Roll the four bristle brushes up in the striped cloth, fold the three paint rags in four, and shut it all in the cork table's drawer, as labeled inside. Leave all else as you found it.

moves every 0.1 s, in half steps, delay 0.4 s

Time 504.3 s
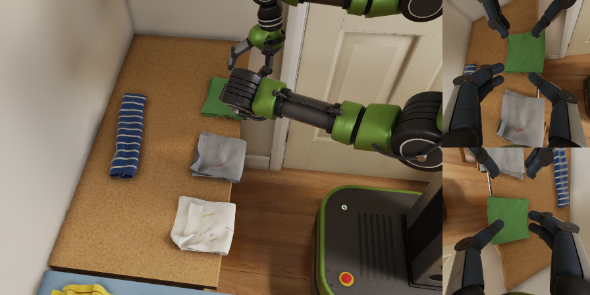C555 R509705451449581473414450512040t500471646i512528647m488528647e607645452 L506705429469568566586550488040t500529645i512472647m488472646e582642354

hold
R508500494503502505500 L504488482498498504500
R514504488504502509500 L506478464495496506500
R522508479509504516500 L509464437493492510500
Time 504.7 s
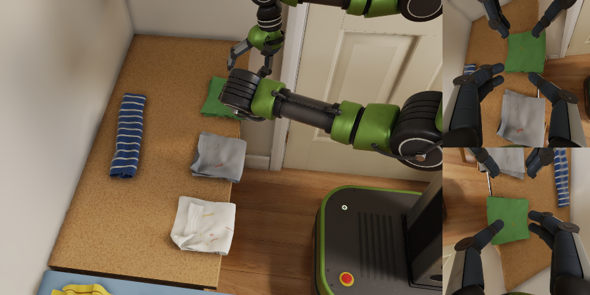C555 R509706451449581473414450512040t500471646i512528647m488528647e607645452 L505706429469568566586550488040t500529645i512472647m488472646e582641354

R529510472512506524500 L513454418489490513500
R536512467514508527500 L515446404489490515500
R537514466514508530500 L516442398487488516500
R536514467514508530500 L518442397487488516500
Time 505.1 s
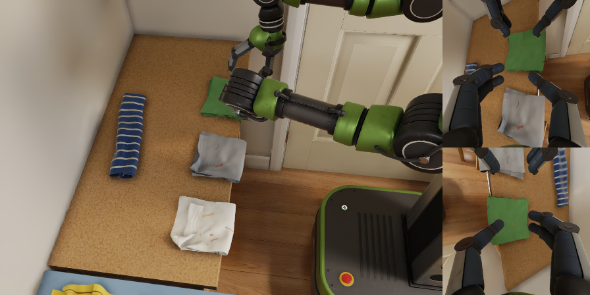C555 R510706451447581474415448512040t500471646i512528647m488528647e609646452 L505704427468569565585551488040t500529645i512472647m488472646e584642353

R536514467514506530500 L515442396486488518500
R533516467515506528500 L513442398486488518500
R533518467514506530500 L514442399486488518500
R530520466512508528500 L516442398486488518500
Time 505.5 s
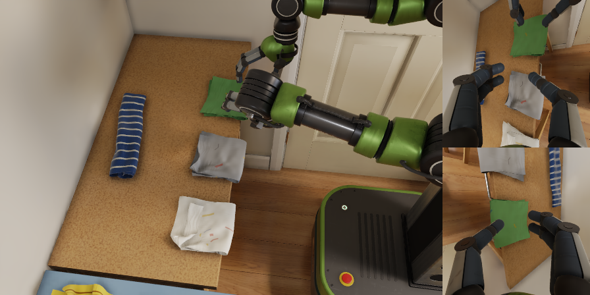C555 R515708446434573482425435511040t500471646i512528647m488528647e625647449 L507695411458570558581558490040t500529645i512472647m488472646e597646345

R528522468511508529500 L516442398486488518500
R523524467509506530500 L515444396486486518500
R520526466508506531500 L512446396486486518500
R516526467506504533500 L508448394488484518500
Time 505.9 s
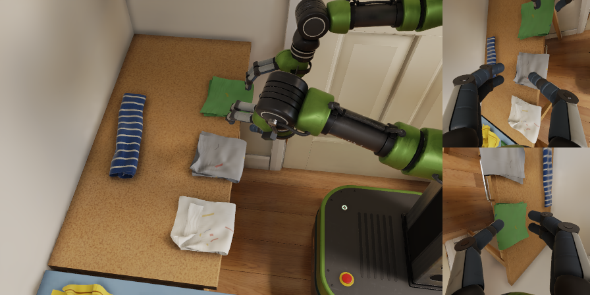C555 R519710441424564490435425508040t500471646i512528647m488528647e635646449 L509687396449569551577564490040t500529645i512472647m488472646e605647341

R514530468506504533500 L505450393488484518500
R511530467506504533500 L504452392488482518500
R511532467506504533500 L502454393487482519500
R510534466505504531500 L500454392487480519500
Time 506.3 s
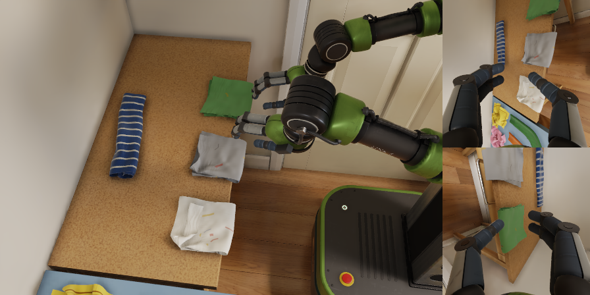C555 R522714436414551497448415506040t500471646i512528647m488528647e643645451 L511678379439568541571570490040t500529645i512472647m488472646e614647338

R510534466505504531500 L501456391487480519500
R509534464505504531500 L501454391487480519500
R509532464505504531500 L501458394488482518500
R510528469504504527500 L500462410489484515500
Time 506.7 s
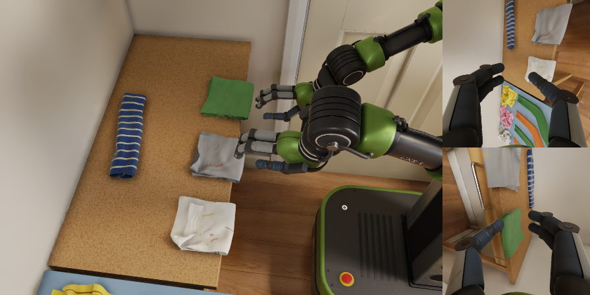C555 R524719431406533501467406503040t500471646i512528647m488528647e643645455 L511669359428562530563577492040t500529645i512472647m488472646e623646339

R506522474501502522500 L501470428492486513500
R504514485500502514500 L502480454
R501506492 L504490478496496505500
hold
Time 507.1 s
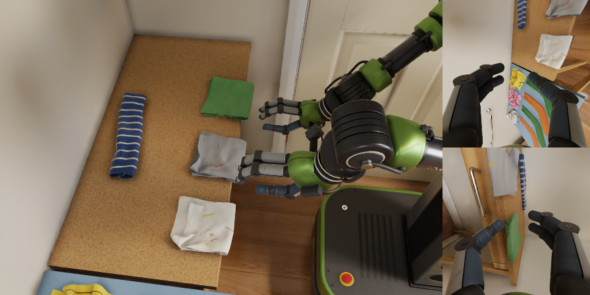C555 R525724425401516505484401501040t500471646i512528647m488528647e637646455 L510662341419556518556583493040t500529645i512472647m488472646e626646341

L502498499
hold
hold
R503502500 L503504500
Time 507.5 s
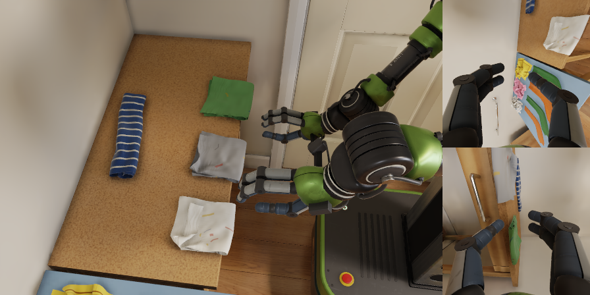C555 R525727423401509506491400500040t500471646i512528647m488528647e634646454 L510659334416553513553585493040t500529645i512472647m488472646e627645342

R503514500e503514500 L503514500e500516500
R503530500e503532500 L503532500e500532500
R500550500e499548498 L503548500e500548500
R500564500e494556495 L501564502e503554500
R500566500e494558495 L500566500e503556500
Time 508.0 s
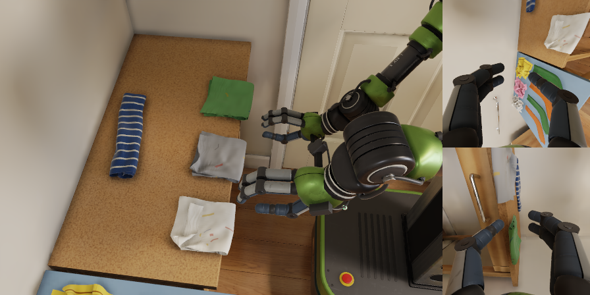C555 R525727423401508506492400500040t500471646i512528647m488528647e633646454 L510659334416553512552585492040t500529645i512472647m488472646e627645342

R501564502e496558498 L500564500e503556500
R503556500e501556502 L502556499e500556500
R503556500e501556502 L503554500e500556500
R502552499e503556500 L503552500e499556498
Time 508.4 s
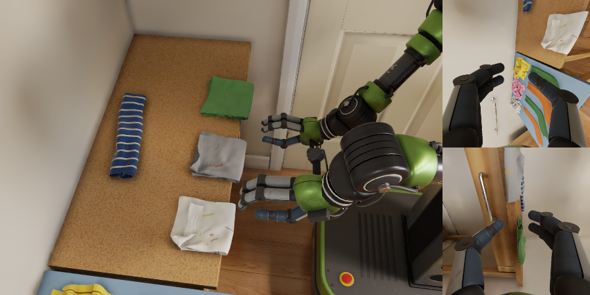C555 R526734423401508506492400500040t500471646i512528647m488528647e633653453 L510666334416553512552585492040t500529645i512472647m488472646e628651342

R503552500e504556502 L503550500e497556500
R500542500e509554506 L503542500e494558499
R501528502e509540506 L500526500e494542499
hold
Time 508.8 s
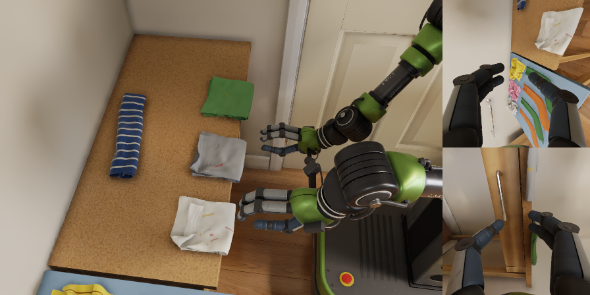C555 R525744423401508506492400500040t500471646i512528647m488528647e632662453 L510676334416553512552585492040t500529645i512472647m488472646e628661342

hold
L503502500
R502500499
hold
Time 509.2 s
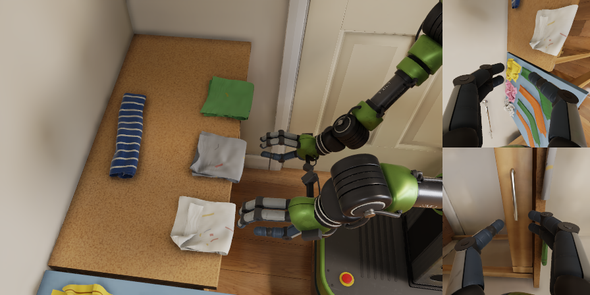C555 R526751423401508506492400500040t500471646i512528647m488528647e633671454 L510683334416553512552585492040t500529645i512472647m488472646e627670342

hold
R493500500t500502500i500498500m500498500
R483500500t500506498i500495499m500495499
R468502500500502500500t500504500i500496500m500497500
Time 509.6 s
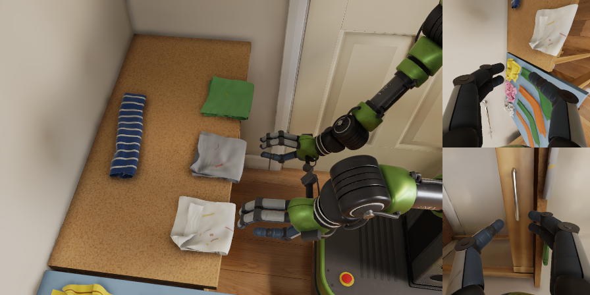C555 R526752423401508506492400500040t500471646i512528647m488528647e634671454 L510684334416553512552585492040t500529645i512472647m488472646e627670342

R457502501t500506499i500496499m500496499
R450502501500504500500t500512497i500491498m500491498
R448502503t500503500i500497500m500497500
R448502503500504500500t500497501i500501501m500501501
R447502505
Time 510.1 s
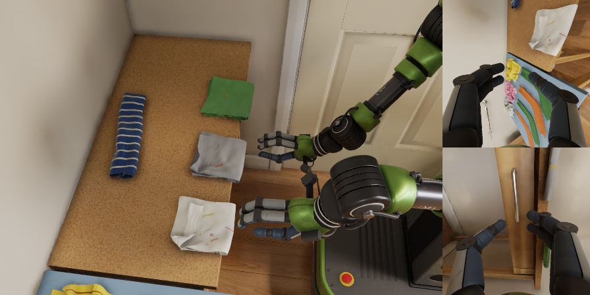C555 R523752423401508506492400501033t500475645i512525646m488525646e632672453 L510684334416553512552585492040t500529645i512472647m488472646e627670342

R446502504
R447502505
R456502504
R466500504
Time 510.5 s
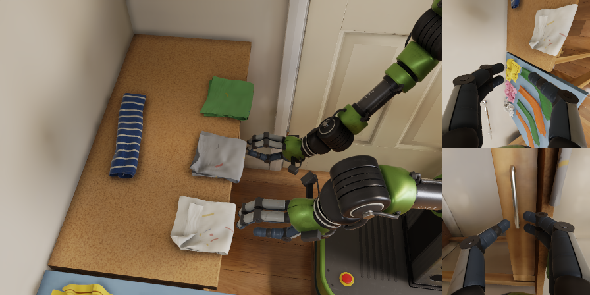C555 R515752423401508508492400501024t500480644i512520646m488521646e625672449 L510684334416553512552585492040t500529645i512472647m488472646e627670342

R480500502 L503498500
hold
hold
hold
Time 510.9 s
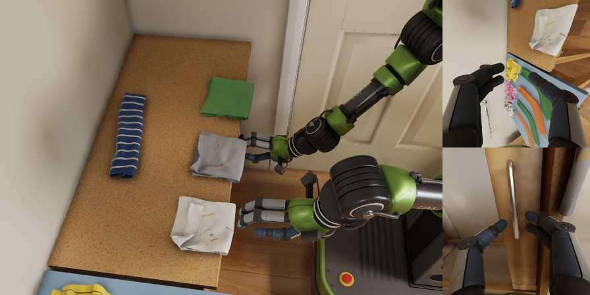C555 R506753424401508508492400500030t500476645i512523647m488523647e618672445 L510684334416553512552585492040t500529645i512472647m488472646e627670342

Rt500504500i500496500m500496500
Ri500495500m500495500
Rt500505500i500495500m500495500
Rt500505500i500495500m500495500
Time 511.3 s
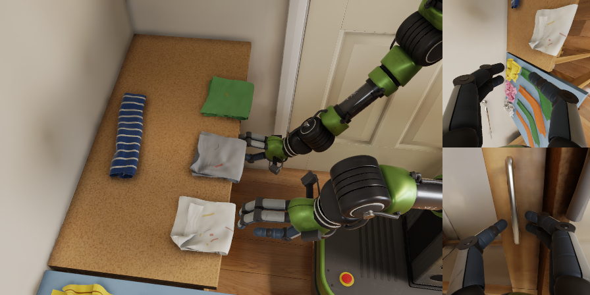C555 R504753424401508508492400501030t500476645i512523647m488523647e615671444 L510684334416553512552585492040t500529645i512472647m488472646e627670342

Rt500505500i500495500m500495500
Rt500505500i500495500m500495500
Rt500505500i500495500m500495500
Rt500505500i500495500m500495500
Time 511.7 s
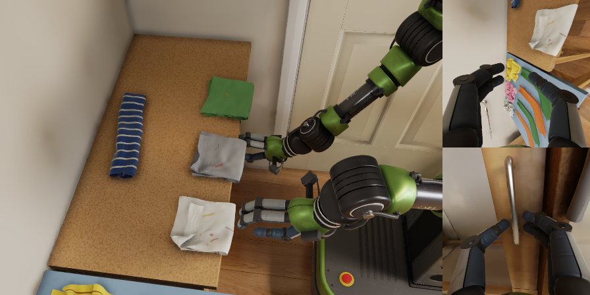C555 R503753424401508509492400501021t500480645i512518647m488518647e615671444 L510684334416553512552585492040t500529645i512472647m488472646e627670342

Rt500505500i500495500m500495500
Rt500505500i500494500m500495500
Rt500499500i500494500m500495500
Rt500501500i500497500m500497500
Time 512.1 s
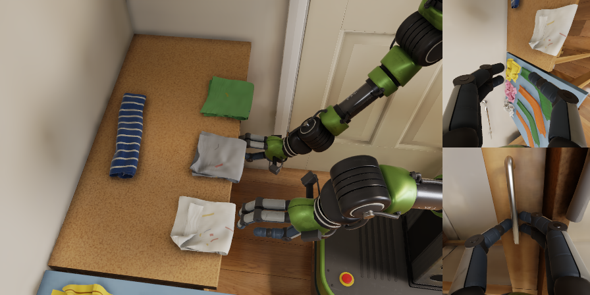C555 R503753424401508509492400501009t500486645i512513647m488513647e615671444 L510684334416553512552585492040t500529645i512472647m488472646e627670342

Rt500512494i500492496m500492496
Rt500523488i500485492m500485492
Rt500529482i500479488m500480488
Ri500481489
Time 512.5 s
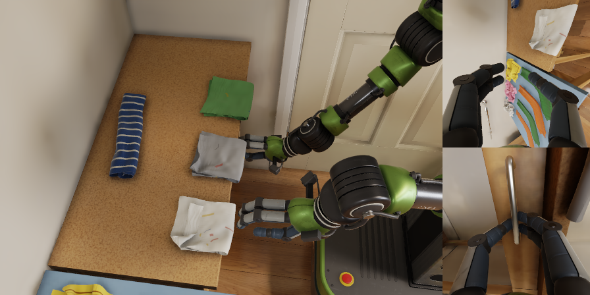C555 R503753424401508509492400501002t500488646i512507647m488507647e615671444 L510684334416553512552585492040t500529645i512472647m488472646e627670342

Rm500485492
Rt500523486i500484491m500485492
hold
hold
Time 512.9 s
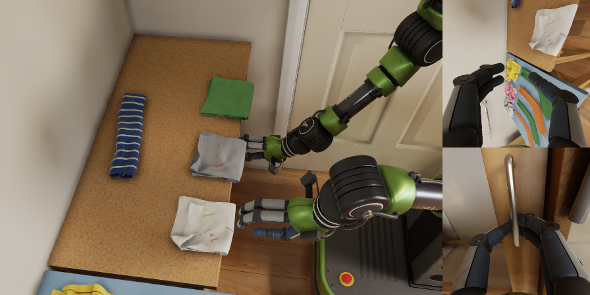C555 R503753424401509509492400501000t500495643i512501644m488501643e614671444 L510684334416553512552585492040t500529645i512472647m488472646e627670342

Ri500485491
hold
hold
hold
hold
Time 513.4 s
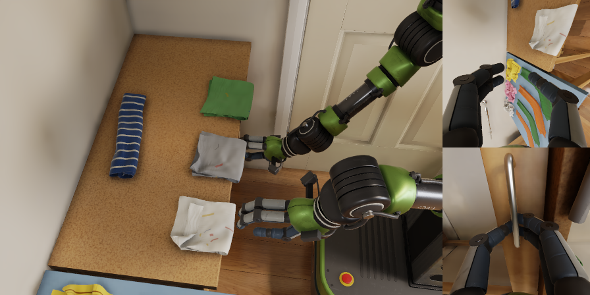C555 R503753424401508509492400501000t500495643i512500644m488500643e614671444 L510684334416553512552585492040t500529645i512472647m488472646e627670342

hold
R510496500
R512496499
R516496498
R518496497
R520496498
R522496497
R525496497
R527496496
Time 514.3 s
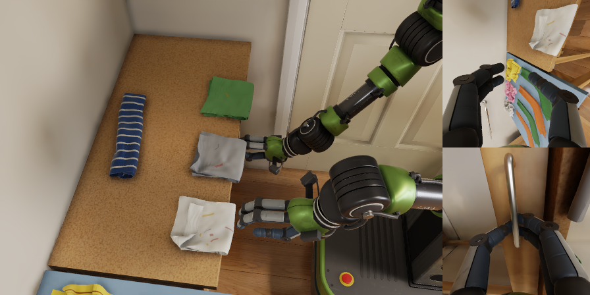C555 R504753424401508509492400501000t500495643i512500644m488500643e615671444 L510684334416553512552585492040t500529645i512472647m488472646e627670342

R529496496
R531496495
R531496495
R534496496
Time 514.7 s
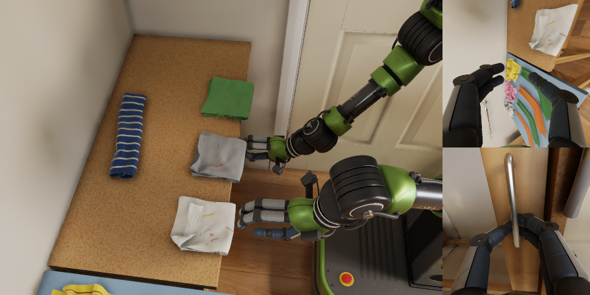C555 R506753424401508509492400501000t500495643i512500644m488500643e617672445 L510684334416553512552585492040t500529645i512472647m488472646e627670342

R535496495
R535496495
R533496494
R531496495
